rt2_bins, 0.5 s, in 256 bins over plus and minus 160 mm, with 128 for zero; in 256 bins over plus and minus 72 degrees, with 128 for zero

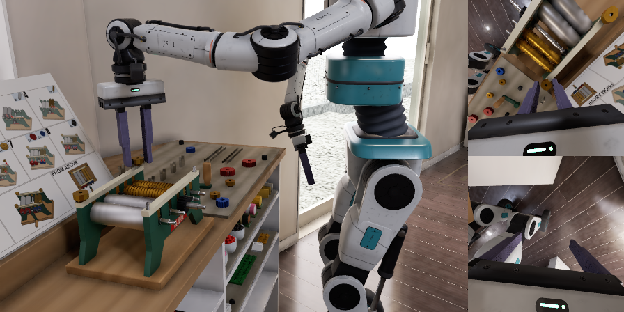R 163 -278 616, -30 14 -94, 4 -99 -16, 128. L 554 404 896, 0 -1 -100, 78 63 0, 34. Base. Camera 215 1255 1175, 14 -94 -30, -99 -14 -2

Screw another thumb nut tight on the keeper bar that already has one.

0 128 128 128 128 128 128 0 128 128 128 128 128 145 224 128 128 128
